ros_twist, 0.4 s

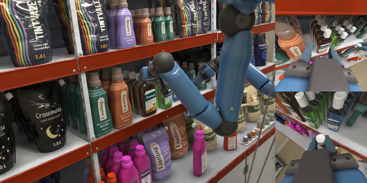R 474 159 460, 35 68 -64, 89 -46 0, 31. L 357 441 555, 89 -3 -45, -4 -100 0, 56. Base. Camera -627 782 810, 92 -27 -28, -31 -95 -8

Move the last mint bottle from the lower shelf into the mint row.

right_twist: {linear: {x: 0.065, y: 0.035, z: 0.159}, angular: {x: 0.00, y: 0.00, z: 0.09}}
right_gripper: {position: 0.016}
left_twist: {linear: {x: 0.000, y: 0.000, z: 0.000}, angular: {x: 0.00, y: 0.00, z: 0.00}}
left_gripper: {position: 0.056}
cmd_vel: {linear: {x: 0.000, y: 0.000}, angular: {z: 0.000}}
